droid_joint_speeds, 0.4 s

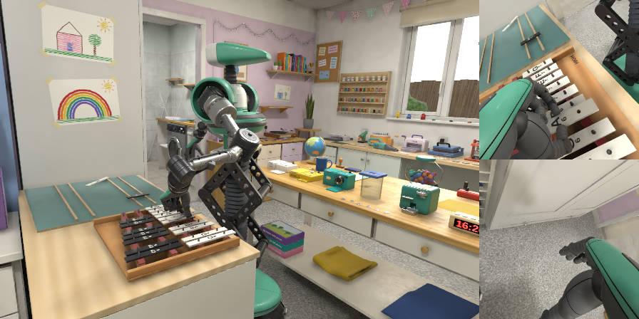R joints -15 8 0 138 0 -97 0, 316 -242 64, -24 -14 -96, 97 1 -24, 96, tips 15 -12 123, 21 106 124, 4 106 125, -13 107 122, -28 104 102. L joints -50 28 76 77 91 -109 -98, -33 591 59, -13 -18 -98, -80 60 0, 8, tips 18 -30 107, 18 -61 108, 6 -45 63, -10 -43 56, -22 -42 51. Torso joints 324. Base. Camera -463 1423 442, 28 -94 -20, -96 -29 3

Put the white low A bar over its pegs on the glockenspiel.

[0.00, 0.00, 0.00, 0.00, 0.00, 0.00, 0.00, 0.00, 0.000, 0.000, 0.000, 0.000, 0.000, 0.000, 0.000, 0.000, 0.000, 0.000, 0.000, 0.000, 0.000, 0.000, 0.000, 0.03, 0.01, -0.04, -0.05, -0.03, 0.03, -0.03, 1.00, 0.000, 0.000, 0.000, 0.000, 0.000, 0.000, 0.000, 0.000, 0.000, 0.000, 0.000, 0.000, 0.000, 0.000, 0.000, 0.000, 0.000, 0.000, 0.000]
